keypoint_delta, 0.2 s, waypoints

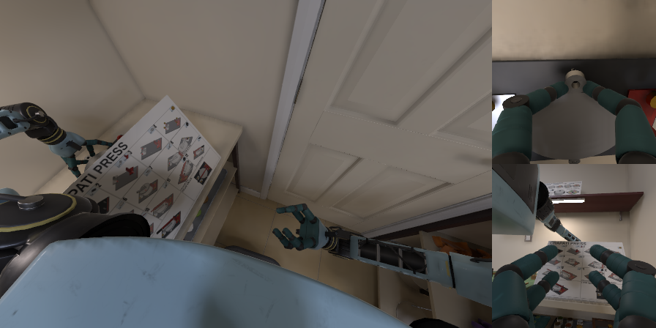R 97 428 101, -84 -50 19, 25 -5 97, 36, tips 19 -26 131, 19 26 131, -19 26 131, -19 -27 131. L -587 519 351, 1 100 7, 30 -7 95, 14, tips 18 17 132, 19 -14 129, -19 -77 125, -19 79 125. Base. Head 17 57. Camera 1398, 0 84 54, 100 0 0

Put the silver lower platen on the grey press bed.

R500499500499502496501502505t500500500i500501500m500500500r500500500 L492509502506501485514499511t500473487i500537472m500500500r500500500 B500500500
